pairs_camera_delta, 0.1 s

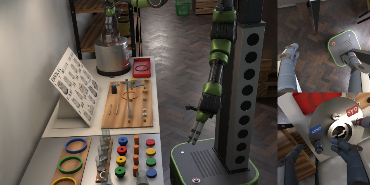R -171 -408 2095, 4 94 33, -37 32 -87, 73, tips 0 -65 146, 12 24 146, -12 26 146. L 259 169 1472, -20 74 65, 35 -56 75, 126, tips 0 75 145, 12 -74 147, -12 -74 147. Base. Camera 868, -6 -88 -47

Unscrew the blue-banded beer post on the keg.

R: position x=-2 y=-2 z=+4 rotation rx=+1.6 ry=+8.7 rz=+4.1 grip=-9 thumb thumb_x=+0 thumb_y=+10 thumb_z=-1 index index_x=+0 index_y=+1 index_z=+1 middle middle_x=+0 middle_y=-2 middle_z=+0 | L: position x=+0 y=+0 z=+0 rotation rx=+0.0 ry=+0.0 rz=+0.0 | base forward=+0 left=+0 turn_left=+0.0
